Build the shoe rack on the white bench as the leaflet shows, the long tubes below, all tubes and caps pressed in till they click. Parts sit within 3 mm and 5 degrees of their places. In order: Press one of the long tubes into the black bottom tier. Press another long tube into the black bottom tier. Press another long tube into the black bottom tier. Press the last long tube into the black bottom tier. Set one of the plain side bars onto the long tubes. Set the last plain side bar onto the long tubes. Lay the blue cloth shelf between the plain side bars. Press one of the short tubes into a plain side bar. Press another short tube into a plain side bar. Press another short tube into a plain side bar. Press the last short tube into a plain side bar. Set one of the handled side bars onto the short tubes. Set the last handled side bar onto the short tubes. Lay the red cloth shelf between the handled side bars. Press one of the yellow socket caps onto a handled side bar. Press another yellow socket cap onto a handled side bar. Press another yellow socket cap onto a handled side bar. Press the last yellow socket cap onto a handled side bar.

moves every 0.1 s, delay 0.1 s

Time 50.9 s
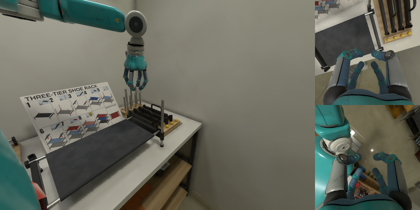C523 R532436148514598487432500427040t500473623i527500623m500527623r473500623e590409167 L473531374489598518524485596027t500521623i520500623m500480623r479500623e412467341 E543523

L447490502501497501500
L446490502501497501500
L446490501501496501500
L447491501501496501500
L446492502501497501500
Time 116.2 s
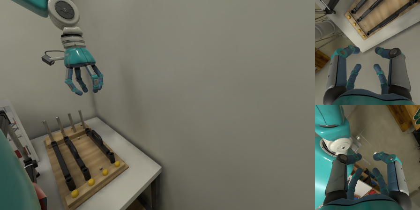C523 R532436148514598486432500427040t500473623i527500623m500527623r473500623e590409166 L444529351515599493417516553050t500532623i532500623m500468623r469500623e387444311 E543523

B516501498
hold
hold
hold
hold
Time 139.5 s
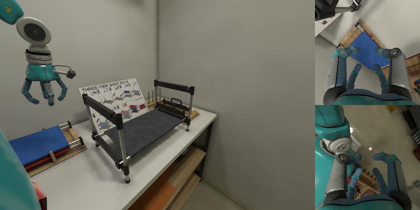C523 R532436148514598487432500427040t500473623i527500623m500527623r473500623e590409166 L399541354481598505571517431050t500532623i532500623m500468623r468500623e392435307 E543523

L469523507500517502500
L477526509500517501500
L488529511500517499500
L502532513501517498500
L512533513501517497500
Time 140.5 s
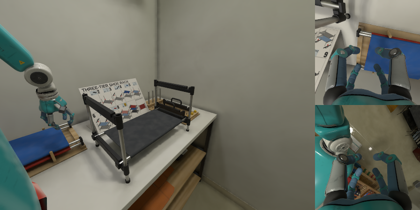C523 R532436148514598487432500427040t500473623i527500623m500527623r473500623e590409166 L399574366493598518515518403050t500532623i532500623m500468623r468500623e388461322 E543523

L512522504502511498500
L506517502501506499500
L501511500501503500500
hold
L499501500500500500500
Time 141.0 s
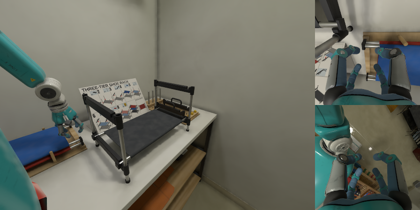C523 R532436148514598487432500427040t500473623i527500623m500527623r473500623e590409166 L403584368498598520501521402050t500532623i532500623m500468623r468500623e388468324 E543523

hold
hold
hold
L500503500500499500500
L501509501500498500500
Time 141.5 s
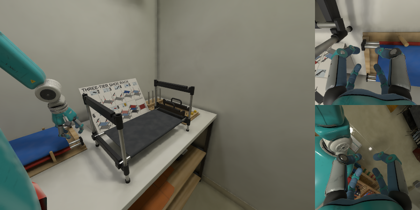C523 R532436148514598487432500427040t500473623i527500623m500527623r473500623e590409166 L403584368498598520501520402050t500532623i532500623m500468623r468500623e388469325 E543523

L501517501
L501522502500499499500
L501521501
L500516500501499500500
L500510500
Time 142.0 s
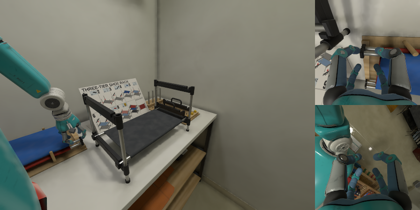C523 R532436148514598487432500427040t500473623i527500623m500527623r473500623e590409166 L404595368498598520504520402050t500532623i532500623m500468623r468500623e389479326 E543523

L500505500
hold
hold
hold
Lt500495500i495500500m500506500r504500500
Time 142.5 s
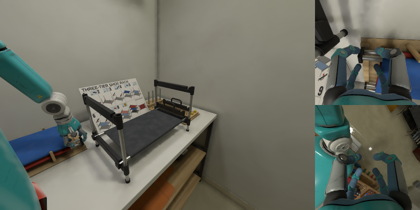C523 R532436148514598487432500427040t500473623i527500623m500527623r473500623e590409166 L404597368498598521504521402050t500532623i532500623m500468623r468500623e389481327 E543523

hold
Lt500495500i495500500r504500500
Lt500495500i495500500m500506500r504500500
Lt500495500i495500500m500506500r504500500
Lt500495500i495500500m500506500r504500500
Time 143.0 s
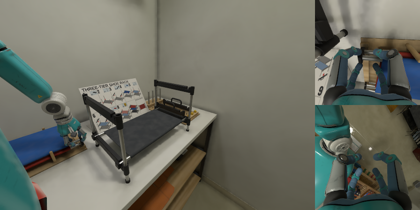C523 R532436148514598487432500427040t500473623i527500623m500527623r473500623e590409166 L404597368498598521504521402038t500526623i527500623m500474623r473500623e389481327 E543523

Lt500495500i501500500m500506500r504500500
Lt500495500m500501499r504500500
Lt500495500i501500499r504500500
Lt500501500m500500499r505500500
hold
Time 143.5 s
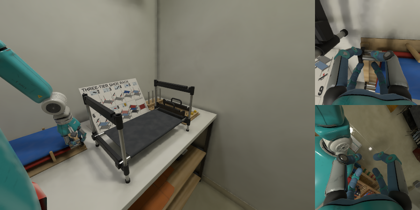C523 R532436148514598487432500427040t500473623i527500623m500527623r473500623e590409166 L404597368498598521504521402028t500519624i526500623m500477624r479500623e389481327 E543523

Lr505500500
Lr505500500
Lr505500500
Lr505500500
Lr505500500
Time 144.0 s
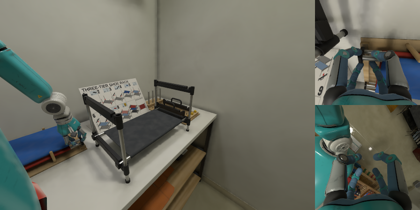C523 R532436148514598487432500427040t500473623i527500623m500527623r473500623e590409166 L404597368498598521504521402030t500521623i526500623m500477623r485500623e389481327 E543523

Lt500499499r501500499
Lt500483491i476500489m500525487r523500484
Lt500469479i458500470m500542467r539500462
Lt500463467i452500451m500546449r543500444
Lt500468475i454500459m500542459r539500457
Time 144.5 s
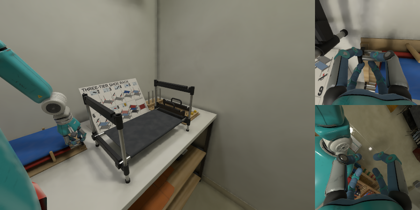C523 R532436148514598487432500427040t500473623i527500623m500527623r473500623e590409166 L404597368498598521504521402020t500516621i525500622m500482622r491500621e389481327 E543523

Lt500474482i458500468m500537469r535500467
Lt500476484i459500470m500536471r534500469
Lt500475483m500536470
hold
hold
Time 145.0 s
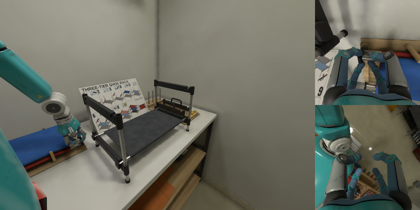C523 R532436148514598487432500427040t500473623i527500623m500527623r473500623e590409166 L404597368498598521504521402020t500516621i525500622m500482622r491500621e390481327 E543523

hold
hold
L499499501
hold
Lt500475483i459500468r534500470
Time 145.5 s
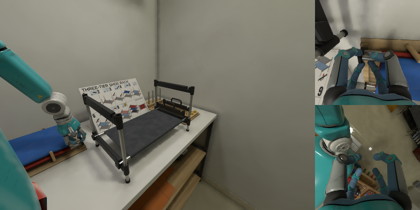C523 R532436148514598487432500427040t500473623i527500623m500527623r473500623e590409166 L404597368498598521504521402020t500516621i525500622m500482622r491500621e390481327 E543523

hold
L500498500
L500495500500500501500
L500492501
L500488501499500500500
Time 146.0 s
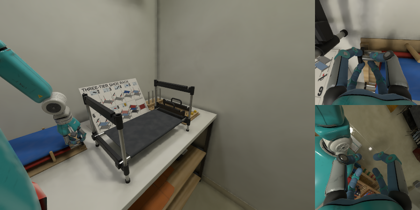C523 R532436148514598487432500427040t500473623i527500623m500527623r473500623e590409166 L404596368498598520504520402020t500516621i525500622m500482622r491500621e390480327 E543523

L500485501
L500481501500500501500m501536470r533500470
L499478500t500472479i456500462m501540463r536500463
L500481500t500469475i454500456m501542457r539500457
L500486500t500467471i453500450m501544450r541500450
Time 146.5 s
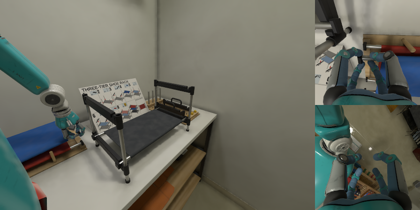C523 R532436148514598487432500427040t500473623i527500623m500527623r473500623e590409166 L404587369498598520504520402020t500516621i524500622m500482622r491500621e389471325 E543523

L499492500m501544450
L499496500t500468472m501544450r541500449
L499498500499500502500t500469473i453500451m501544450
hold
hold
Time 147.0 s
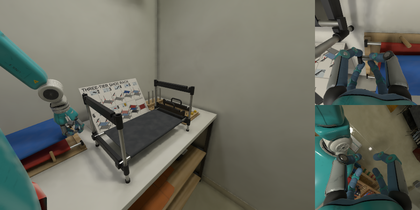C523 R532436148514598487432500427040t500473623i527500623m500527623r473500623e590409166 L404585369498598519504519402019t500515620i524500622m500482622r491500622e389470325 E543523

hold
hold
L500499499
hold
hold
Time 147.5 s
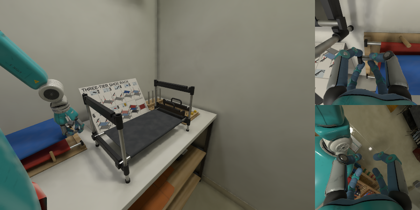C523 R532436148514598487432500427040t500473623i527500623m500527623r473500623e590409166 L404585369498598519504519402019t500515620i524500622m500482622r491500622e389470325 E543523

L499498499
hold
Lt500469474m501544449
L500495500
L500490500
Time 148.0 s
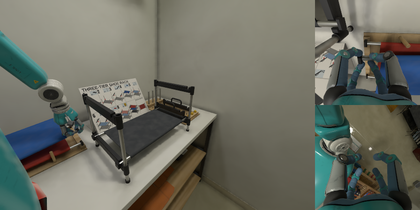C523 R532436148514598487432500427040t500473623i527500623m500527623r473500623e591409166 L404585368498598519504519402019t500515620i524500622m500482622r491500622e389470325 E543523

L500482500
L500473500
L500464501499500502500
L500457501
L500454501
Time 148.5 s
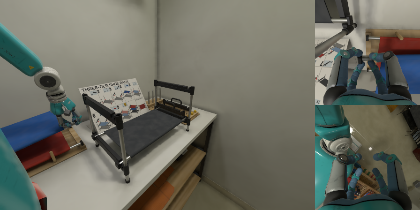C523 R532436148514598487432500427040t500473623i527500623m500527623r473500623e591409166 L404572369497598519504519402019t500515620i524500622m500482622r491500622e389461322 E543523

L500453501498500502500t501469475i453499450m501544449r541499449
L500453501e499472481
L500452501
L500453502
L500454502498500502500
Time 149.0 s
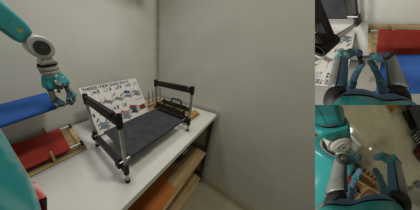C523 R532436148514598487432500427040t500473623i527500623m500527623r473500623e590409167 L404544369497598518504518402019t500515621i524500622m500482622r491500622e389441310 E543523

L501453504
L501454506
L502462508499500501500
L503477509
L502496510499500502500
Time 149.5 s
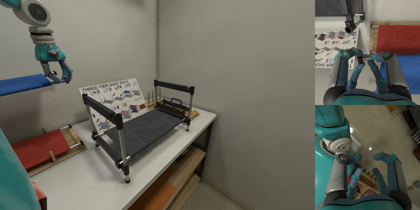C523 R532436148514598487432500427040t500473623i527500623m500527623r473500623e590409167 L405524372497599516504516401019t500515621i524500622m500482622r491500622e389435304 E543523

L502512509
L502515507
L501508503t501470475i453499449m501544448r541499448
Lt500468470i453500454m500544451r541500445
L500498498499500501500
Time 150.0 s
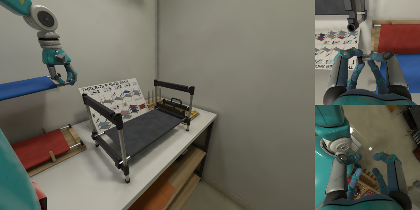C523 R532436148514598487432500427040t500473623i527500623m500527623r473500623e590409166 L406528375496599516504516401019t500515620i524500622m500482622r491500622e389438308 E543523

L500498499
hold
B504500500
B515500500
B530500499
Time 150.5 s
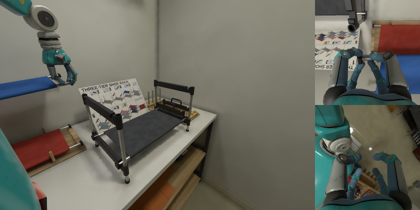C523 R532436148514598487432500427040t500473623i527500623m500527623r473500623e591409166 L406528375497599515504515401019t500515620i524500622m500482622r491500622e389439308 E543523

B542500499
B550500499
B553500498
B550500498
B542500498
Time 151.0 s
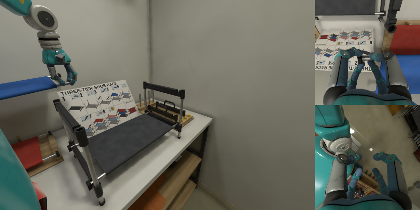C523 R532436148514598487432500427040t500473623i527500623m500527623r473500623e588409164 L406528375496599515504515401019t500515620i524500622m500482622r491500622e386439306 E543523

B529500498
B515500498
hold
hold
hold
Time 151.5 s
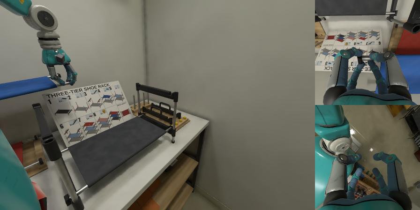C523 R532436148514598487432500427040t500473623i527500623m500527623r473500623e591409167 L406528375496599515504515401019t500515620i524500622m500482622r491500622e389439308 E543523

hold
hold
hold
hold
hold
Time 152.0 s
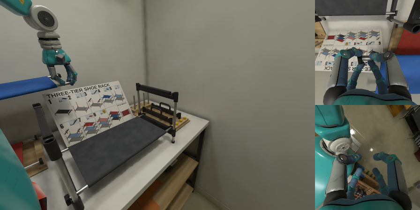C523 R532436148514598487432500427040t500473623i527500623m500527623r473500623e590409166 L406528375496599515504515401019t500515620i524500622m500482622r491500622e389439308 E543523

hold
L509498502
L519497503
L531495504
L541494506499500502500
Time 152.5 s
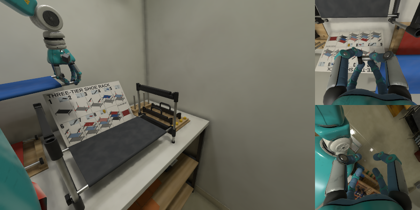C523 R532436148514598487432500427040t500473623i527500623m500527623r473500623e591409166 L412528376496599515504515401019t500515620i524500622m500482622r491500622e389440309 E543523

L546495507498500502500
L547495507
L546495507499500501500
L546495506499500501500
L546495505
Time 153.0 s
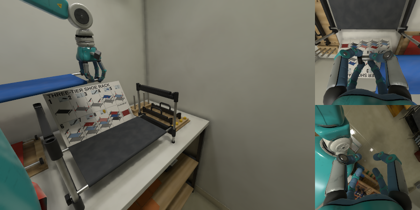C523 R532436148514598487432500427040t500473623i527500623m500527623r473500623e590409166 L439526380495599513503513401019t500515620i524500622m500482622r491500622e392455324 E543523

L547496504499500501500
L547496504
L547496503499500502500
L547497503499500502500
L546497503e538519522
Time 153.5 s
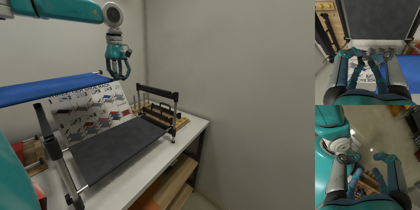C523 R532436148514598487432500427040t500473623i527500623m500527623r473500623e590409166 L465524383495599512504512401019t500514620i524500622m500482622r491500622e406473338 E543523

L547498502498500501500
L547498502
L547498502
L546498502499500502500
L546499502
